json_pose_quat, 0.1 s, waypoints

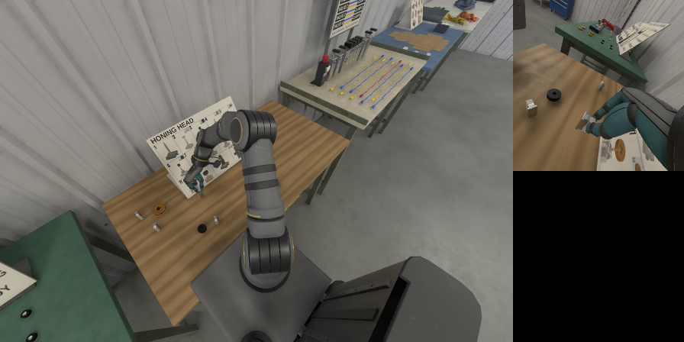R 443 -20 104, -24 4 -97, 24 97 -2, 1, tips 12 28 105, 14 45 106, 6 36 54. Base. Camera -7 105 760, 42 -43 -80, -72 -70 0
{"arm": {"position": [0.443, -0.020, 0.104], "rotation": [0.124, -0.124, -0.985, -0.006], "gripper": 0.001, "thumb": [0.012, 0.028, 0.105], "index": [0.014, 0.045, 0.106], "middle": [0.006, 0.036, 0.054]}, "base": [0.000, 0.000, 0.000]}

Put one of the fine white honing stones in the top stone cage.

{"arm": {"position": [0.442, -0.066, 0.123], "rotation": [0.129, -0.229, -0.965, -0.009], "gripper": 0.000, "thumb": [0.014, 0.038, 0.103], "index": [0.015, 0.037, 0.104], "middle": [0.006, 0.037, 0.053]}, "base": [0.001, 0.000, 0.000]}
